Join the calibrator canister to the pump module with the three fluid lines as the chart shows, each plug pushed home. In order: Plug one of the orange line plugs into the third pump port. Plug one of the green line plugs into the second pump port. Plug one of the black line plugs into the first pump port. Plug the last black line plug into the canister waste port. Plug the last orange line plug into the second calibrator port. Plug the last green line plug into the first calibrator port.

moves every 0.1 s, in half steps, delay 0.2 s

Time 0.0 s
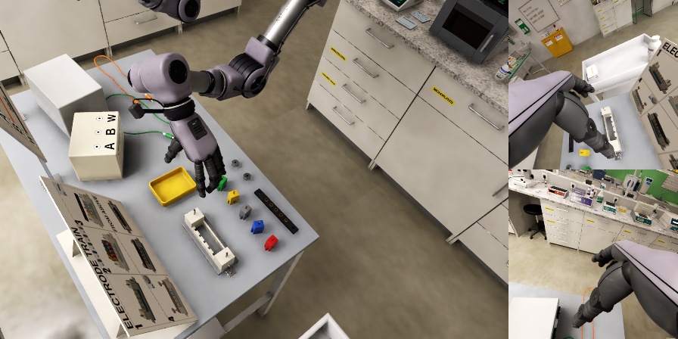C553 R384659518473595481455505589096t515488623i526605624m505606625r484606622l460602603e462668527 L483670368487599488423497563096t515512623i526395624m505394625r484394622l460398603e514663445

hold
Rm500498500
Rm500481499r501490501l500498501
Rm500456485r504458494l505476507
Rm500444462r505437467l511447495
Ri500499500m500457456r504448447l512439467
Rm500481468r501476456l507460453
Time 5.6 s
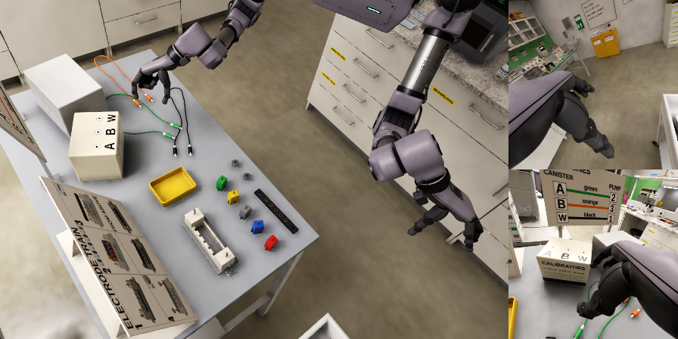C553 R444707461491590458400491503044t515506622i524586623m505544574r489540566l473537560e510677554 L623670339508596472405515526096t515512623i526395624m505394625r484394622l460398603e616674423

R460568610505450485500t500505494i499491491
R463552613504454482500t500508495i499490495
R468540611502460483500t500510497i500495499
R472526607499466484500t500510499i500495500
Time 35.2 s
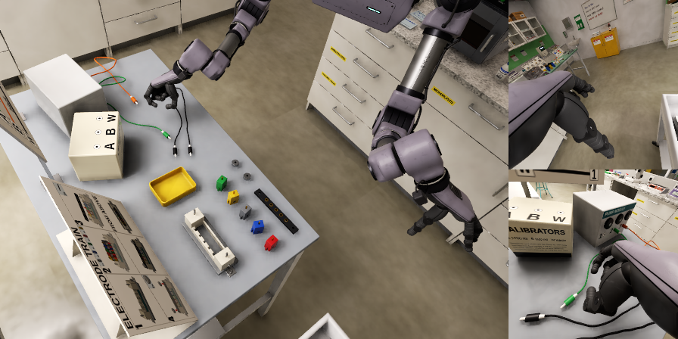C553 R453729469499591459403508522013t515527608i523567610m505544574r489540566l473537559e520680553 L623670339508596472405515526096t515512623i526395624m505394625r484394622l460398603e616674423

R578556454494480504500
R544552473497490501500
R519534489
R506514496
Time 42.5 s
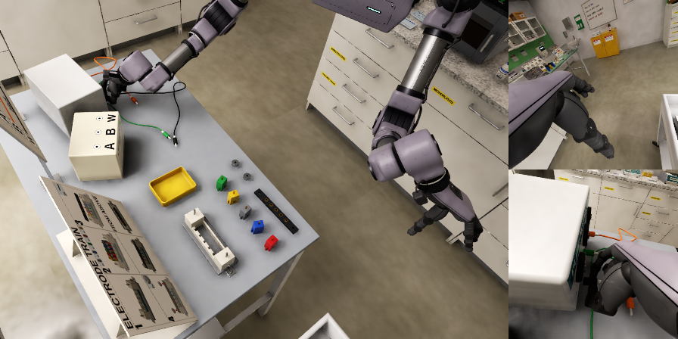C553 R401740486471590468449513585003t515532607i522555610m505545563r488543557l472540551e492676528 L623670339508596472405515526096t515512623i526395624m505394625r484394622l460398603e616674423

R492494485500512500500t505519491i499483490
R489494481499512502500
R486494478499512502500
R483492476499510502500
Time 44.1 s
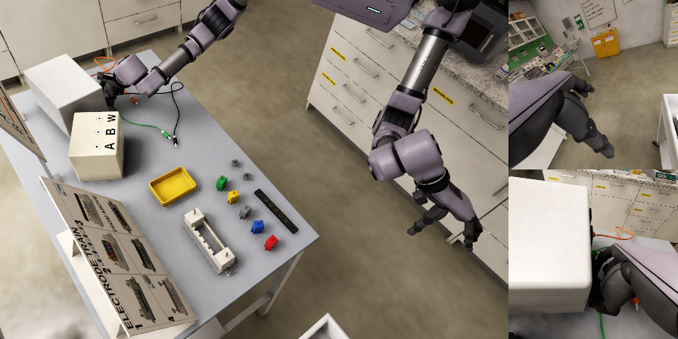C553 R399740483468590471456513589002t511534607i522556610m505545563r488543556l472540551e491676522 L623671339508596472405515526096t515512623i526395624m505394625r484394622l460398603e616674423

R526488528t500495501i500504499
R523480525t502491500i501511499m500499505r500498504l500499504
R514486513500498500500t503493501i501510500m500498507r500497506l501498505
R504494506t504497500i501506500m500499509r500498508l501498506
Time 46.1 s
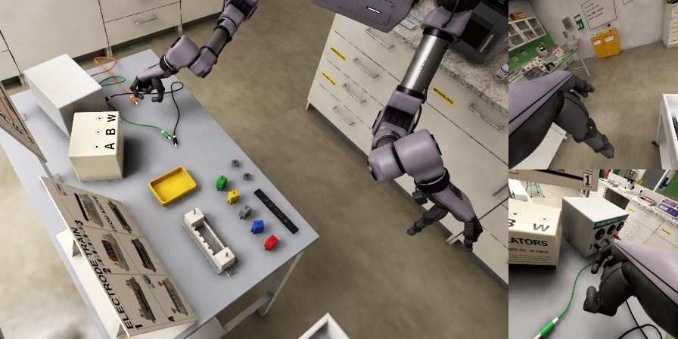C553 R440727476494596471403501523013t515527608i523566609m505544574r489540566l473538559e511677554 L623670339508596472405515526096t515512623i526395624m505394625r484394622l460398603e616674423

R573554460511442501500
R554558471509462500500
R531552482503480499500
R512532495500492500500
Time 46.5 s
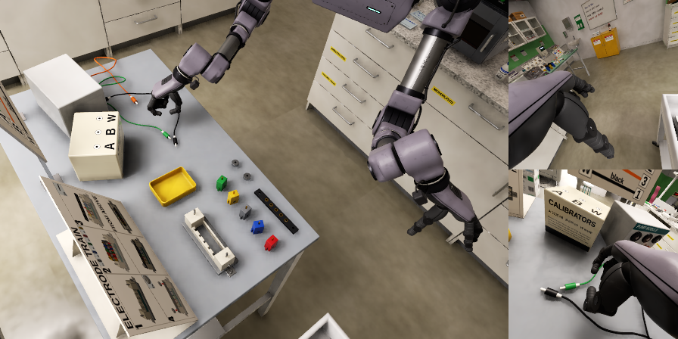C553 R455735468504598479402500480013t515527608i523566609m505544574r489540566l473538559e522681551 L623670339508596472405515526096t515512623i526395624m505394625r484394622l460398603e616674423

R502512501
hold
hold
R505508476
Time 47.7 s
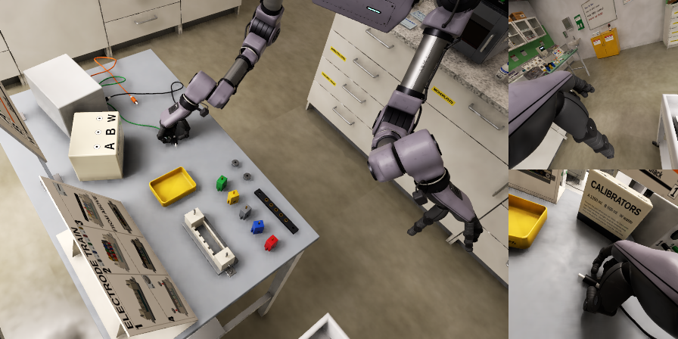C553 R461751455506598481405501470013t515527609i523566609m505544574r489540566l473538559e531687535 L623670339508596472405515526096t515512623i526395624m505394625r484394622l460398603e616674423

R517500506495500497500t500502500
R524500510489500495500t500498500i500500501
R528502511482500491500t500501499i500498499m500500499r500500499
R523502511476500486500t501505497i500494497m500500497r500500497l500500498
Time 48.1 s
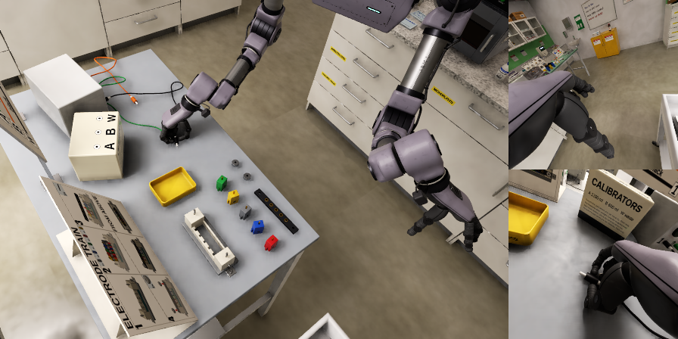C553 R463752456507598480405501470006t515531608i522561609m505544574r489540566l473538559e532687536 L623670339508596472405515526096t515512623i526395624m505394625r484394622l460398603e616674423

R521504512472500484500t501509497i499491496
R514506509478500487500m500500497r500500497l500500497
R508504506485502490500t499499502i500504502m500500502r500500502l500500502
R504502502492502494500t500498502m500500504r500500503
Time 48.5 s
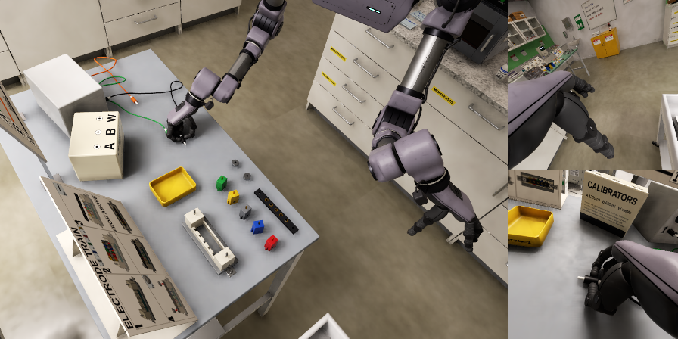C553 R468752458514593465405503470002t516534607i522557608m505544572r489540564l473538558e533685544 L623670339508596472405515526096t515512623i526395624m505394625r484394622l460398603e616674423

Ri500505502m500500503
hold
R500502500i500500501
Rt500498501i500499500
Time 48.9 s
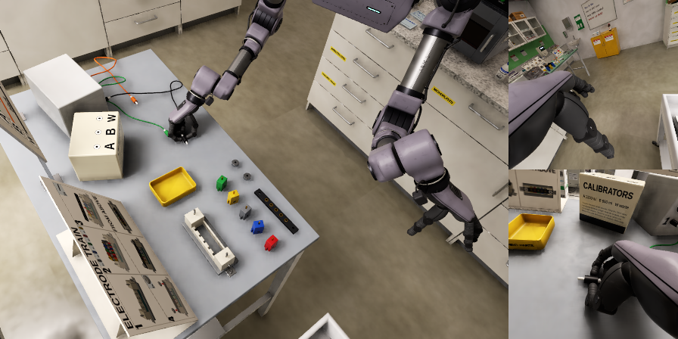C553 R469752458518589458405505470004t515533608i522561610m505543574r489540566l473538560e533684547 L623670339508596472405515526096t515512623i526395624m505394625r484394622l460398603e616674423

hold
Ri500499499
R499502502
R498504504t500500501i500498500
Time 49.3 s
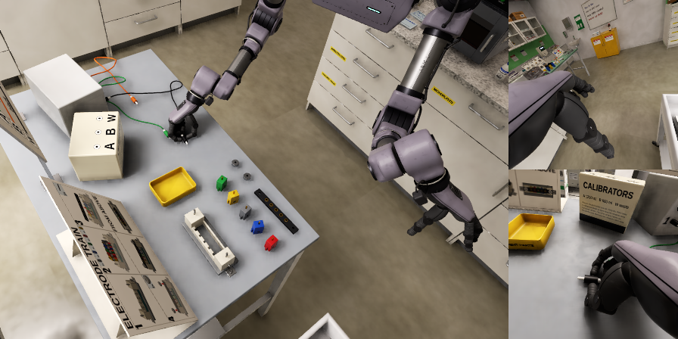C553 R469752458518589458405506470005t516533608i522561610m505544574r489540566l473538560e533684547 L623670339508596472405515526096t515512623i526395624m505394625r484394622l460398603e616674423

Rt499504500i499495500
hold
Rt499499500i500499500
Rt500502499i500497498m500500499r500500499l500500499
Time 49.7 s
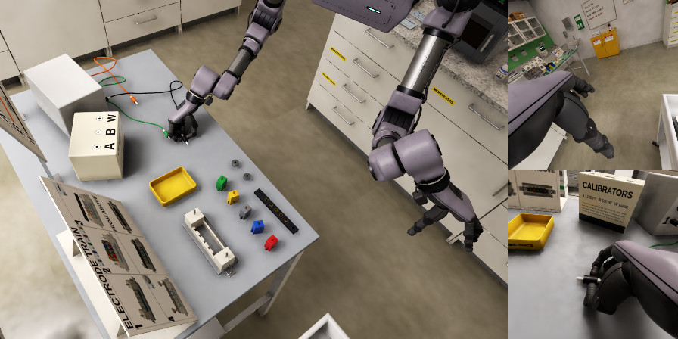C553 R469752458518589458405506470004t517533608i522559610m505544574r489540566l473538560e532684547 L623670339508596472405515526096t515512623i526395624m505394625r484394622l460398603e616674423

Rt500506497i499494495m500500497r500500497l500500497
Rt500509497i499491495
Rt500508497m500500497r500500497
Rm500500497r500500497l500500498
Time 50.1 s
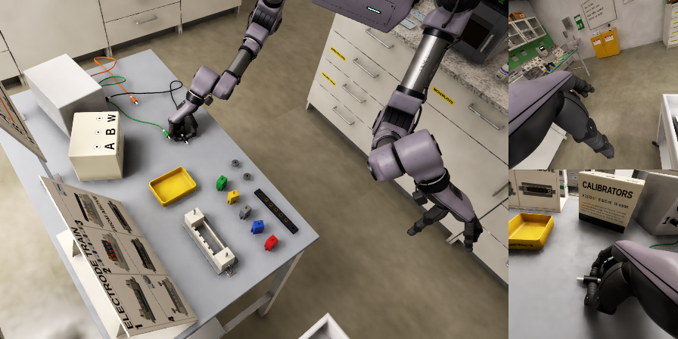C553 R469752458518589458405506470002t517534608i522558609m505544573r489540565l473538559e532684547 L623670339508596472405515526096t515512623i526395624m505394625r484394622l460398603e616674423

R499498502t501508497m500500497l500500498
R499492502m500500497r500500497l500500498
R500480500t501507498i499494497m500500497r500501497l500500498
R501468498t501504499i500496498m500500497l500501498
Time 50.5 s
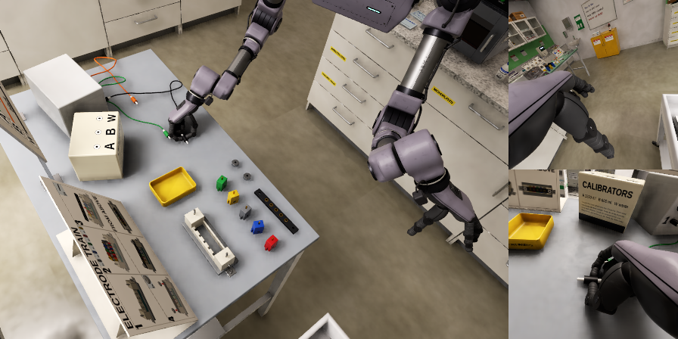C553 R469752458518589458405506470001t516534607i522557609m505544569r489540561l473538556e532684547 L623670339508596472405515526096t515512623i526395624m505394625r484394622l460398603e616674423

R500456500t501503499i500497499m500500497r500501498l500501498
R500454500r500501498l500501498
R500466500m500501498r500501499l500501499
Rm500501499
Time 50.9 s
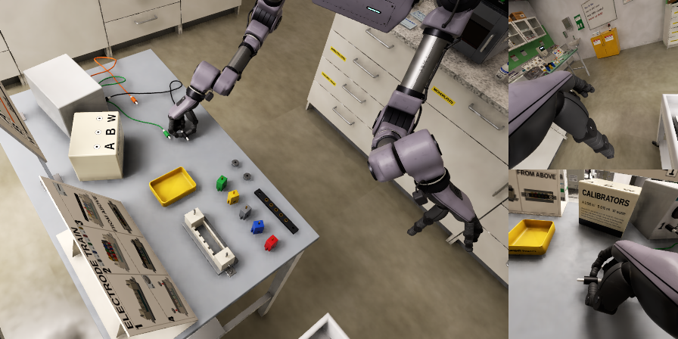C553 R469746459518589458405506470002t515534608i522557609m505544566r488541558l473539553e532683550 L623670339508596472405515526096t515512623i526395624m505394625r484394622l460398603e616674423

hold
hold
R496470498505496507500
R493434496514492518500
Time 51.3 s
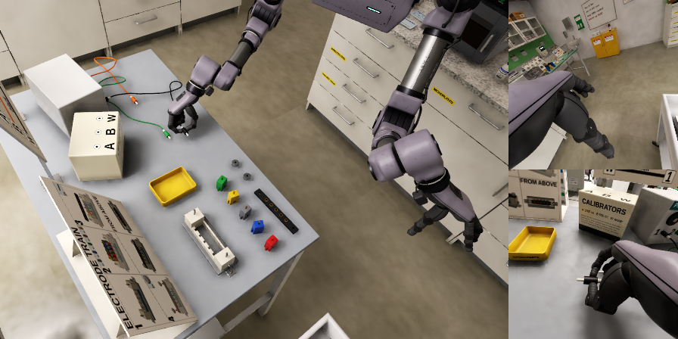C553 R469742459518589458405506470002t516534608i522558610m505545564r488542557l472539552e531682551 L623670339508596472405515526096t515512623i526395624m505394625r484394622l460398603e616674423

R477402493526486533500i500496497
R461390490536482544500t502505498i500495497l500501499
R444390486543480554500t502506498i500494497m500500499r500501499
R435406486544480555500t502507497
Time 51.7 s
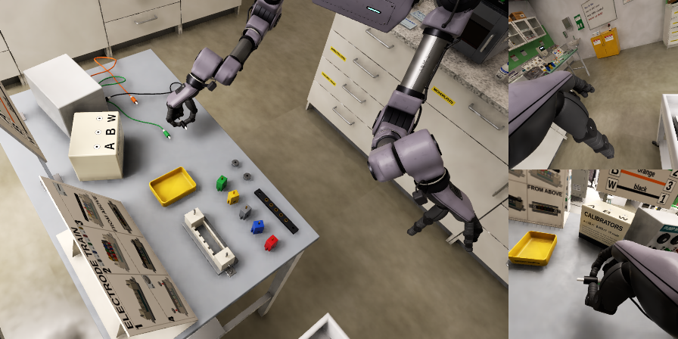C553 R467731459509594468406497465002t516534608i522558610m505545564r488542557l472539552e531682551 L623670339508596472405515526096t515512623i526395624m505394625r484394622l460398603e616674423

R427422485546478556500t501508496i499493496
R423436485546478556500t501509496i499492495
R421446484544480555500
R415454483543480554500i499491496
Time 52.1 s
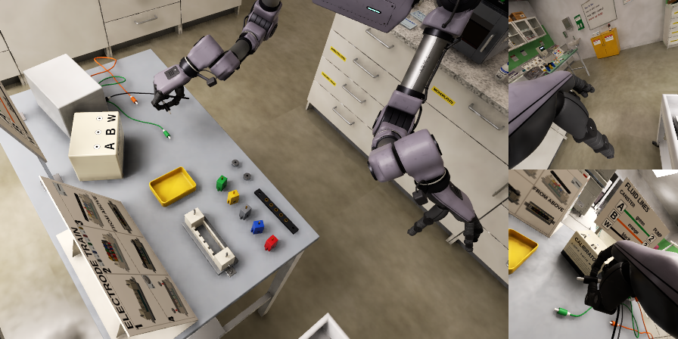C553 R453711457475597496418477448002t516534608i522557609m505545563r488543556l472540551e527686540 L623670339508596472405515526096t515512623i526395624m505394625r484394622l460398603e616674423

R403460479543478557500
R392466476545478558500
R385478471541480553500
R385488466534482545500
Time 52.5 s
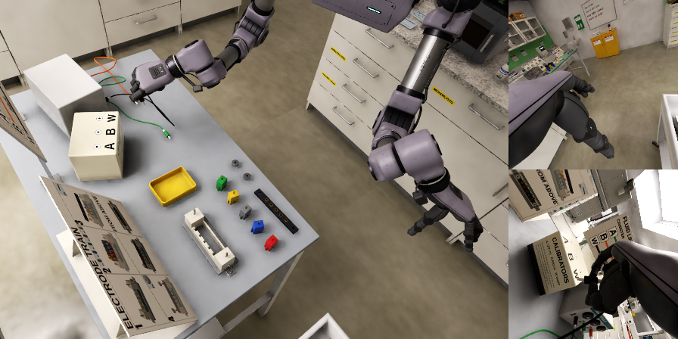C553 R434700454439577518438468428001t515535608i522557609m505545563r488543556l472540551e519686531 L623670339508596472405515526096t515512623i526395624m505394625r484394622l460398603e616674423

R403500466524488529500
R431508468511494514500
R465510481
R487506494
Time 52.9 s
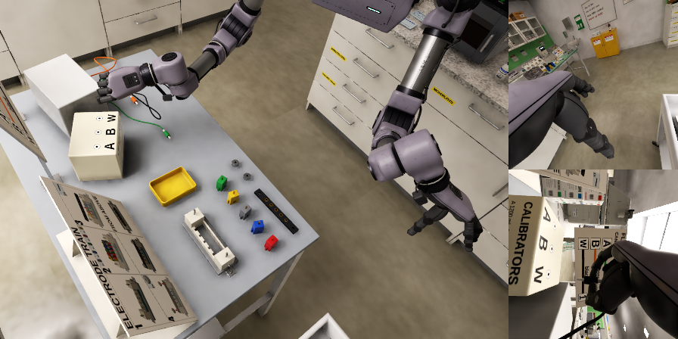C553 R410696448417549526457472414001t515535608i522557609m505545563r488543556l472540551e505683524 L623670339508596472405515526096t515512623i526395624m505394625r484394622l460398603e616674423

R500502500t503508497i500493496
Rt503505498i500496497l500500499
Rt503504498i500496498
Rt502504498m500500501l500499500
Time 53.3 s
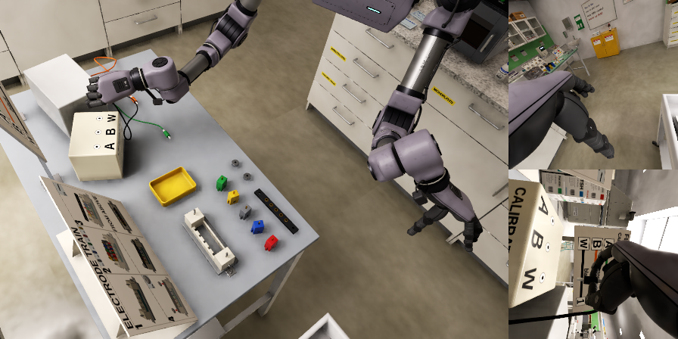C553 R406697446415547525459472413001t515535608i522557609m505545563r488543556l472540551e502682521 L623670339508596472405515526096t515512623i526395624m505394625r484394622l460398603e616674423

Rr500500501
R500502500t500504498l500500501
R500518500505500498500
R500540500511500496500
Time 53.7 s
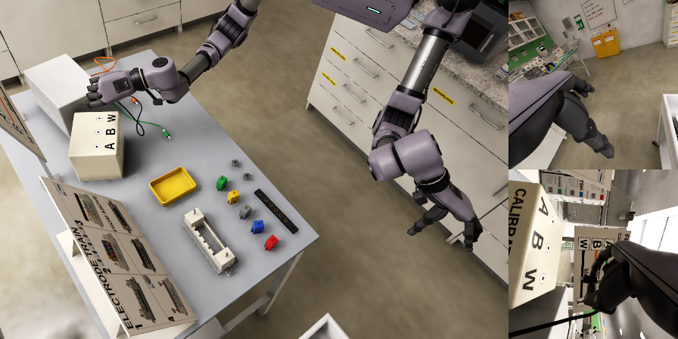C553 R406697446415547525459472413002t517534608i522558610m505545564r488543556l472540551e502682521 L623670339508596472405515526096t515512623i526395624m505394625r484394622l460398603e616674423

R500550500511500496500
R502550501
R502532501503500499500
hold
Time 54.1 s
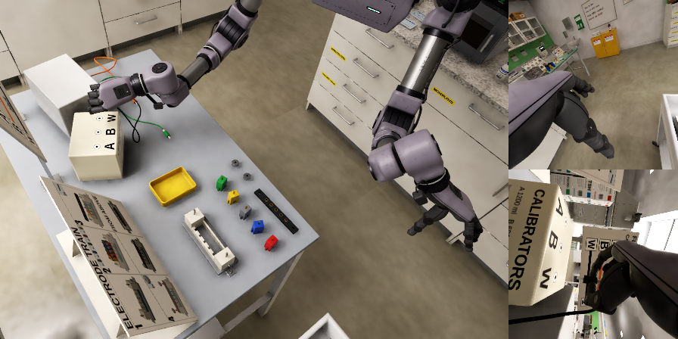C553 R406704446416547528458477412002t517534608i522557610m505545564r488543557l472540552e503682519 L623670339508596472405515526096t515512623i526395624m505394625r484394622l460398603e616674423

R498500499
hold
hold
R500506500504502506500
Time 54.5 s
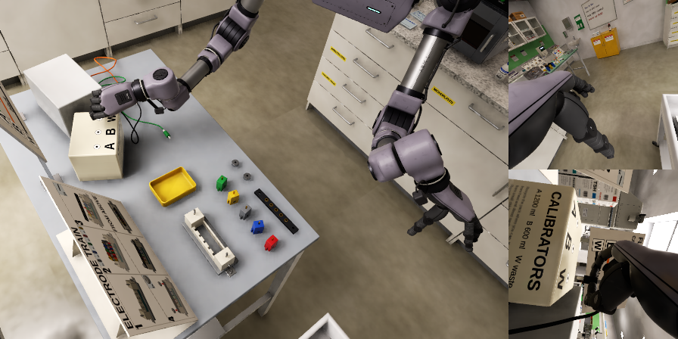C553 R406708446416547528458478412002t517534608i522557610m505545564r488543557l472540552e504682518 L623670339508596472405515526096t515512623i526395624m505394625r484394622l460398603e616674423

R497512501507502512500
R498518499507502512500
R498516499505500509500
R500518500
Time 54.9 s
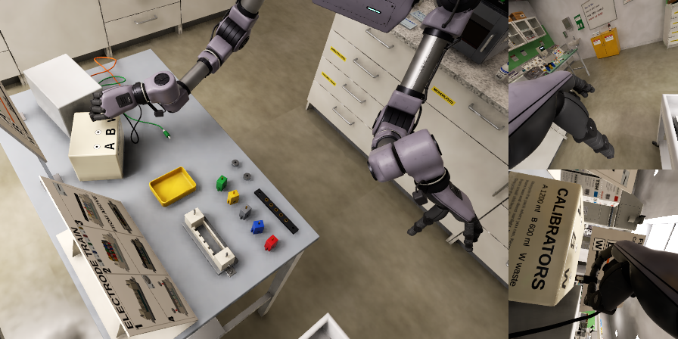C553 R406709446414542530458479411002t517534608i522557610m505545564r488543557l472540552e504682517 L623670339508596472405515526096t515512623i526395624m505394625r484394622l460398603e616674423

R499520502
hold
R500506500
Rt501505498
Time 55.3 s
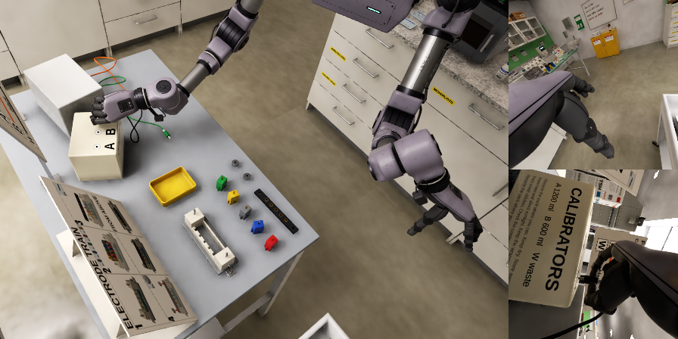C553 R405713446413539531459479411002t516534608i522557610m505545564r488543557l472540552e503682517 L623670339508596472405515526096t515512623i526395624m505394625r484394622l460398603e616674423

Rt502506498i500494497r500500499
Rt502508497i499492496
R501506503497500501500t503513495i499488493
R503510504492500503500t503518491i499483489
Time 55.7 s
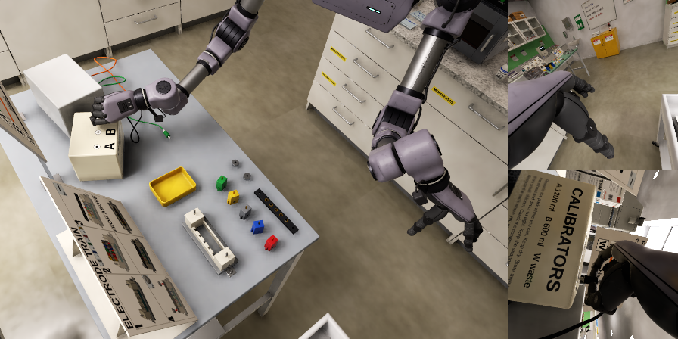C553 R405713446413539531459479411002t516534608i522557610m505545564r488543557l472540552e503682516 L623670339508596472405515526096t515512623i526395624m505394625r484394622l460398603e616674423

R503512504489500504500m500500499
R505514504489500504500t504518491
R505516504489500504500l500500499
R506520505489500504500
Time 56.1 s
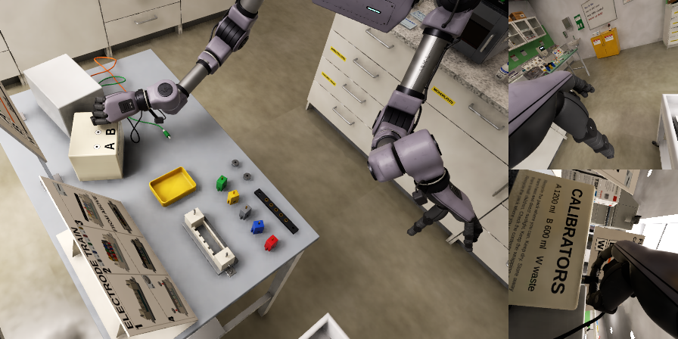C553 R406714446412539529459473413000t515536608i522557609m505545563r488543556l472540552e503682517 L623670339508596472405515526096t515512623i526395624m505394625r484394622l460398603e616674423

R506522505492500503500
R506522505495500502500
R505518504
hold
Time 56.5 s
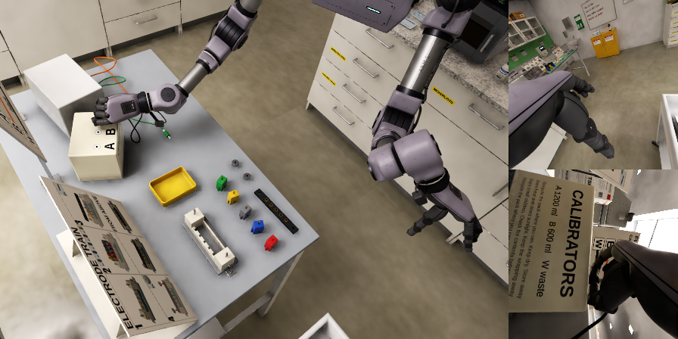C553 R406715446411538526460466415000t514536608i522557609m505545563r488543556l472540551e503682518 L623670339508596472405515526096t515512623i526395624m505394625r484394622l460398603e616674423

hold
R503508504506500496500t506513493i499487492
R499502502512500493500t502504498i499495498
R497500501516500494500t500499500i500499500
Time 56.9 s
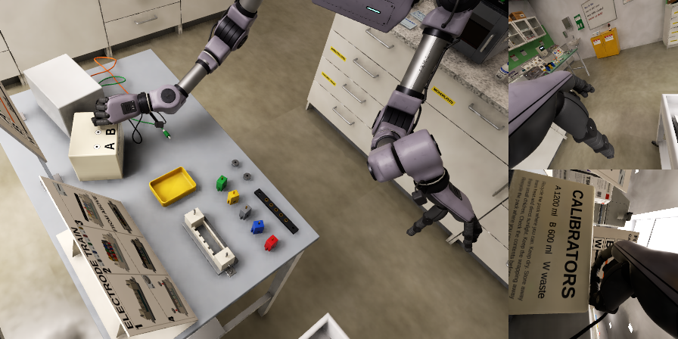C553 R406716446411538526460465415000t513537607i522557609m505545563r488543556l472540551e503682518 L622670339508596472405515526096t515512623i526395624m505394625r484394622l460398603e616674423

R498496499515500496500i500500501
R501484498513500495500i500501500
R506470496511500496500t500500499
R512462495507500499500t500498499i500502499
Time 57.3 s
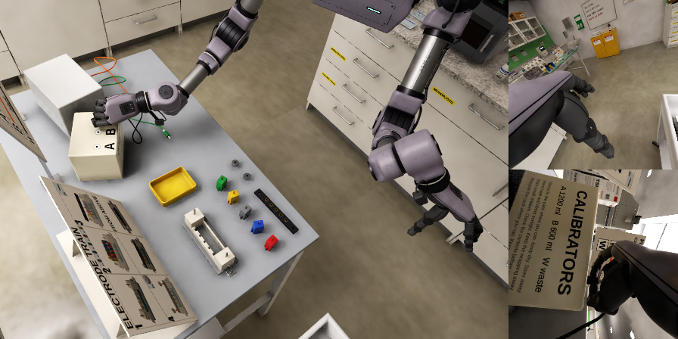C553 R406715446413539530459475412002t513534608i522558610m505545563r488543556l472540551e503682517 L623670339508596472405515526096t515512623i526395624m505394625r484394622l460398603e616674423

R519466494t500494500i500507499m500499503r500499502l500499502
R513480495t501493501m500500506r500498506l501498505
R506492496t502495501i501505500m500500506r500497507l501497506
Rt502497501i500502501m500500506r500498506l500498505
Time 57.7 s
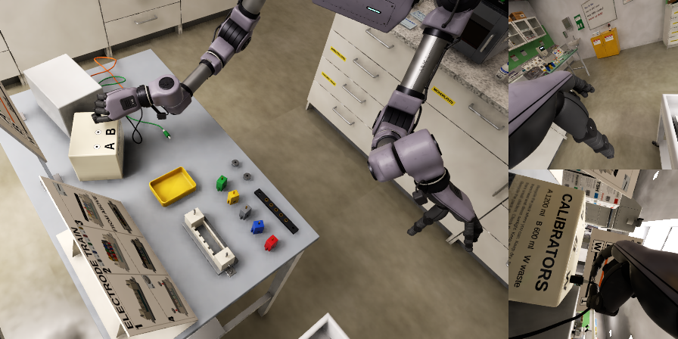C553 R409708445413539531459479411007t513531607i522562609m505544564r488542557l472539552e505683517 L623670339508596472405515526096t515512623i526395624m505394625r484394622l460398603e616674423

R500500500m500499505r500499504l500500504
R505502504498500499500m500499504r500500503
R525502517487492494500m500500503
R550506535475484488500l500500501
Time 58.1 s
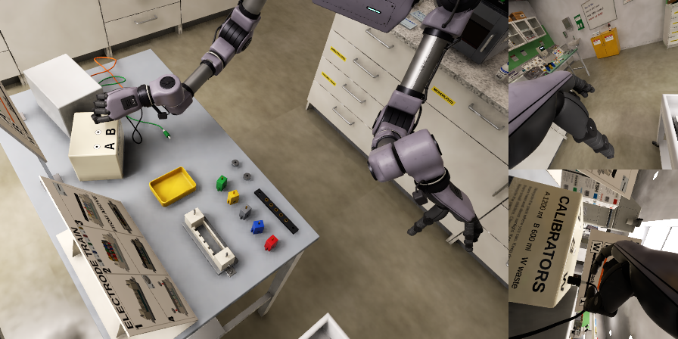C553 R409708445413539531459479411013t515527608i523566610m505543572r489540565l473537558e506683517 L623670339508596472405515526096t515512623i526395624m505394625r484394622l460398603e616674423

R558514564466480479500
R554522586463482471500
R543528599465484463500
R536534604468486456500
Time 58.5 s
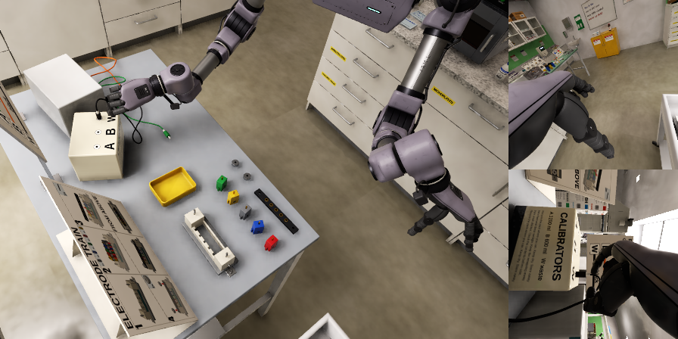C553 R418710453416552514465467412013t515527609i523566610m505544574r489540566l473538559e509683532 L623670339508596472405515526096t515512623i526395624m505394625r484394622l460398603e616674423

R527538604473490447500
R517540602479494443500
R503544595483500438500
R489548590487506436500
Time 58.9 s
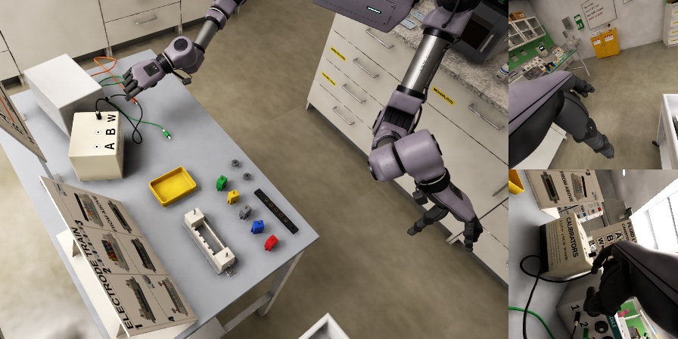C553 R426718473438578493460461417013t515527609i523566610m505544574r489540566l473538559e503669563 L623670339508596472405515526096t515512623i526395624m505394625r484394622l460398603e616674423

R472546584488512434500
R456542581488518434500
R444536577485522435500
R444530569482526440500
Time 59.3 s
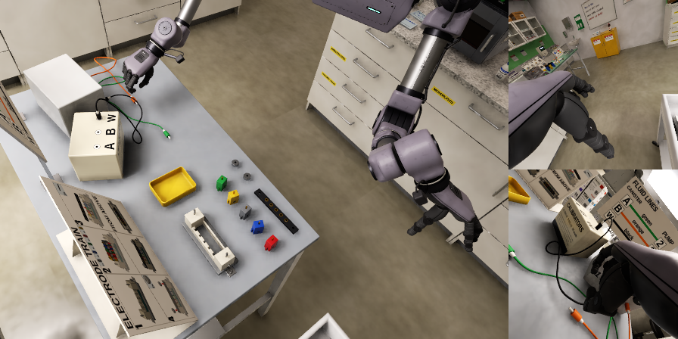C553 R425729491477596487441475423013t515527609i523566610m505544574r489540566l473538559e488648575 L623670339508596472405515526096t515512623i526395624m505394625r484394622l460398603e616674423

R449532560482528447500
R458538546481528453500
R471544528482526460500
R480542513486522469500
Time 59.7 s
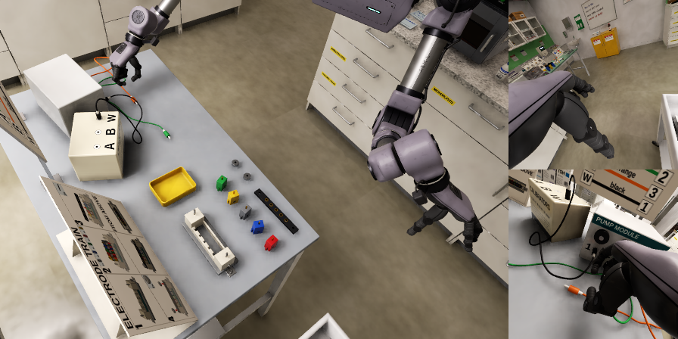C553 R415735504514596474422495438013t515527609i523566610m505544574r489540566l473538559e482647570 L623670339508596472405515526096t515512623i526395624m505394625r484394622l460398603e616674423

R490528502493514483500
hold
R499502502
hold
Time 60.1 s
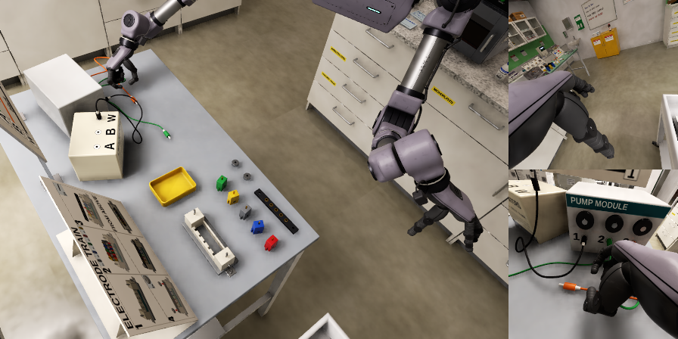C553 R412742506528589463414505449013t515527609i523566610m505544574r489540566l473538559e483657559 L623670339508596472405515526096t515512623i526395624m505394625r484394622l460398603e616674423

R503500499
R515508483
R528518469
R533532465500502500500
